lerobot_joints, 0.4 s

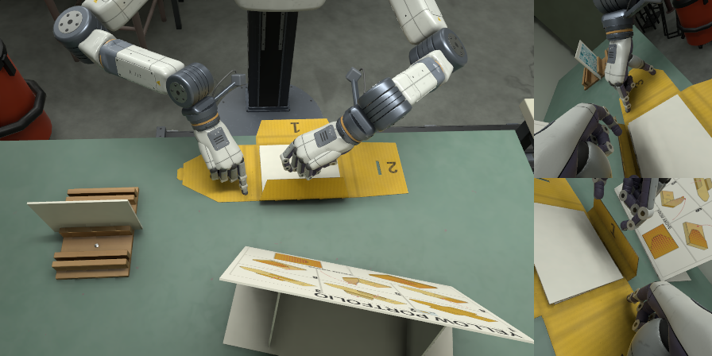R joints 62 46 -65 107 58 -66 25, 567 -140 10, 0 -1 -100, 84 54 0, 76, tips 15 -15 121, 15 108 123, 6 44 74, -10 40 67, -21 39 60. L joints 69 21 -53 77 85 -80 -36, 605 25 81, 3 -3 -100, -13 99 -4, 37, tips 16 -11 116, 15 -82 117, 6 -44 74, -10 -40 66, -21 -39 59. Torso joints 565. Camera 1067 -108 832, -50 5 -86, 5 100 3
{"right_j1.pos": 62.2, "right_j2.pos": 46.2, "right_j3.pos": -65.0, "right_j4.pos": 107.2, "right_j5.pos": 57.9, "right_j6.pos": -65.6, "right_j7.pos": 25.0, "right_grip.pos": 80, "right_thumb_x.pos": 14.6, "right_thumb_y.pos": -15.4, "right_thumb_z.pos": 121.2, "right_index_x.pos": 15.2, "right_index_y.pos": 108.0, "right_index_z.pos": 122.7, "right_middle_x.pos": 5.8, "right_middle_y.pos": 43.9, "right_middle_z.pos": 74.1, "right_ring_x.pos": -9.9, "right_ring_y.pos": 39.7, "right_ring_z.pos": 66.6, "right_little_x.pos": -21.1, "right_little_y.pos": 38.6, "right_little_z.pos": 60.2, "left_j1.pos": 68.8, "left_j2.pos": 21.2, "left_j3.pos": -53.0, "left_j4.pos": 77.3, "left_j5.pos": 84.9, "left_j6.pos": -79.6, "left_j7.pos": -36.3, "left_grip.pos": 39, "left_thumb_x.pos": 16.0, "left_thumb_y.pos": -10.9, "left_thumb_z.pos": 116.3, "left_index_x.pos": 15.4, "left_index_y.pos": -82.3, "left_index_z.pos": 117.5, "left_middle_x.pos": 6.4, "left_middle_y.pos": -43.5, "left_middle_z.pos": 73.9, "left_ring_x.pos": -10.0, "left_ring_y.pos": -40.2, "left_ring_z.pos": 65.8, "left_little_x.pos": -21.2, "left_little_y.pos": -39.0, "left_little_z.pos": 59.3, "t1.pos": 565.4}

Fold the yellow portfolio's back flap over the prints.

{"right_j1.pos": 59.8, "right_j2.pos": 46.7, "right_j3.pos": -65.7, "right_j4.pos": 107.0, "right_j5.pos": 55.6, "right_j6.pos": -62.9, "right_j7.pos": 25.8, "right_grip.pos": 64, "right_thumb_x.pos": 18.6, "right_thumb_y.pos": -8.4, "right_thumb_z.pos": 123.2, "right_index_x.pos": 14.2, "right_index_y.pos": 108.0, "right_index_z.pos": 122.7, "right_middle_x.pos": 5.8, "right_middle_y.pos": 43.9, "right_middle_z.pos": 74.0, "right_ring_x.pos": -9.8, "right_ring_y.pos": 39.6, "right_ring_z.pos": 66.9, "right_little_x.pos": -20.9, "right_little_y.pos": 38.5, "right_little_z.pos": 60.0, "left_j1.pos": 59.1, "left_j2.pos": 31.0, "left_j3.pos": -53.2, "left_j4.pos": 105.2, "left_j5.pos": 70.0, "left_j6.pos": -68.7, "left_j7.pos": -5.4, "left_grip.pos": 36, "left_thumb_x.pos": 15.3, "left_thumb_y.pos": -13.5, "left_thumb_z.pos": 114.9, "left_index_x.pos": 15.4, "left_index_y.pos": -79.7, "left_index_z.pos": 116.0, "left_middle_x.pos": 6.1, "left_middle_y.pos": -43.5, "left_middle_z.pos": 74.4, "left_ring_x.pos": -10.0, "left_ring_y.pos": -40.2, "left_ring_z.pos": 65.3, "left_little_x.pos": -21.2, "left_little_y.pos": -39.0, "left_little_z.pos": 58.8, "t1.pos": 564.5}
